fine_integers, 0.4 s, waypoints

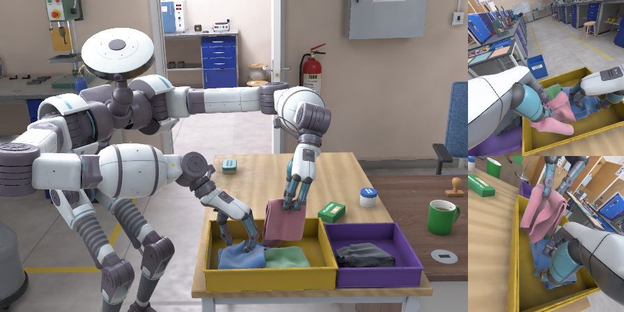R 774 -86 45, 9 3 -100, 98 20 9, 43, tips 21 29 153, 29 89 154, 7 94 154. L 878 19 159, -21 -20 -96, -69 72 0, 4, tips 26 -40 155, 29 -65 156, 6 -63 154. Base. Camera 1523 -931 757, -62 69 -37, 75 66 -3
77407,-8577,4457,19560,23906,1147,4252,2143,2863,15296,2949,8938,15415,652,9372,15407,87790,1877,15873,10705,-26553,1573,408,2561,-3964,15496,2929,-6485,15555,626,-6338,15351,0,0,0

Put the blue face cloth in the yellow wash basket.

76873,-8707,4609,19558,23920,1143,1611,2218,4718,14901,2952,8242,15305,624,8630,15305,87791,1879,15878,10663,-26548,1534,18,2540,-7530,14139,2871,-4203,14583,678,-5673,15021,2,-14,1
